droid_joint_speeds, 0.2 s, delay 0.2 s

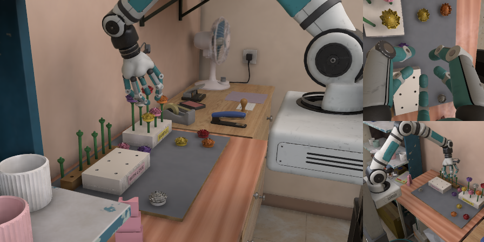R joints 10 37 90 -25 65 -123, 586 -188 227, -22 -34 -91, -61 78 -15, 45, tips 0 -36 146, 27 -9 147, 16 23 147, -16 23 147, -27 -9 147. Torso joints 843. Base. Camera 102 824 521, 33 -89 -32, -94 -35 1

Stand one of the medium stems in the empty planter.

[0.05, 0.26, -0.39, 0.42, -0.09, 0.23, 0.87, 0.000, 0.000, -0.006, -0.027, 0.009, -0.013, -0.018, -0.024, -0.013, 0.014, -0.024, -0.013, 0.026, 0.009, -0.013, 0.000, 0.000, 0.000, 0.00]
